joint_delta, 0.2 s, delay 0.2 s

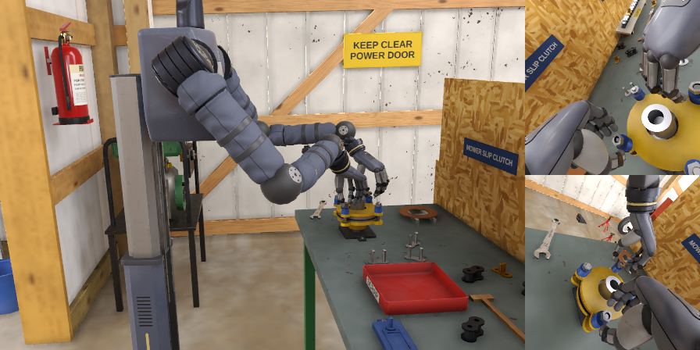R joints 37 3 -65 85 22 -62 20, 477 145 126, 2 2 -100, 68 74 3, 31, tips 15 24 124, 21 70 125, 4 70 125, -13 70 121, -27 72 109. L joints 23 36 -23 86 57 -60 -27, 569 264 124, 2 -1 -100, -78 63 -2, 30, tips 15 -24 124, 21 -70 125, 4 -69 125, -13 -70 121, -28 -72 109. Torso joints 927. Base. Camera 279 -1216 553, -4 97 -24, 100 4 -3

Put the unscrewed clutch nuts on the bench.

R486499499517469493526499t500500500i500500500m500500500r500500500l500500500 L506506494491555491418501t500500500i500500500m500500500r500500500l500500500 B500500500
